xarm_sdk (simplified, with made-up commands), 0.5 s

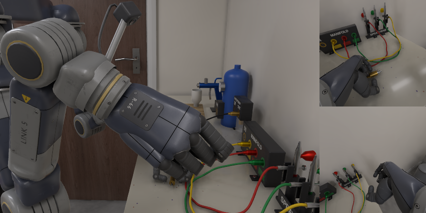R 482 -351 1021, 52 48 -71, 68 -73 0, 16, tips 17 25 106, 17 69 107, 6 43 74, -10 40 66, -21 40 59. L 447 -105 797, -3 -44 -90, -100 8 -1, 15, tips 17 -25 106, 17 -68 108, 6 -43 74, -10 -40 66, -22 -39 60. Base. Camera 434 -664 1179, -3 96 -29, 100 4 0
right.set_servo_cartesian([482.3, -351.5, 1020.6, -179.8, -45.1, 43.0])
right.set_gripper_position(145)
right.move_thumb(17.3, 24.7, 106.0)
right.move_index(17.1, 69.0, 107.4)
right.move_middle(6.2, 43.3, 74.1)
right.move_ring(-10.3, 40.1, 66.4)
right.move_little(-21.1, 39.6, 59.0)
left.set_servo_cartesian([447.2, -104.9, 796.9, -179.6, -26.5, -94.5])
left.set_gripper_position(135)
left.move_thumb(17.3, -25.4, 106.3)
left.move_index(17.2, -68.1, 107.8)
left.move_middle(6.2, -43.2, 74.1)
left.move_ring(-10.2, -39.9, 66.3)
left.move_little(-21.5, -39.0, 59.9)
base.move(0.0, 0.0, 0.0)

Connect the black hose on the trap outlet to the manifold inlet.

right.set_servo_cartesian([482.4, -351.5, 1020.7, -179.9, -45.0, 43.0])
right.set_gripper_position(149)
right.move_thumb(17.1, 24.7, 105.9)
right.move_index(17.1, 69.2, 107.4)
right.move_middle(6.2, 43.7, 73.6)
right.move_ring(-10.4, 40.4, 65.6)
right.move_little(-21.5, 39.6, 58.6)
left.set_servo_cartesian([446.8, -104.9, 794.8, -180.0, -26.4, -94.4])
left.set_gripper_position(71)
left.move_thumb(17.3, -31.6, 106.3)
left.move_index(17.3, -64.9, 107.3)
left.move_middle(6.1, -43.1, 74.5)
left.move_ring(-10.5, -40.1, 66.4)
left.move_little(-21.5, -39.3, 59.3)
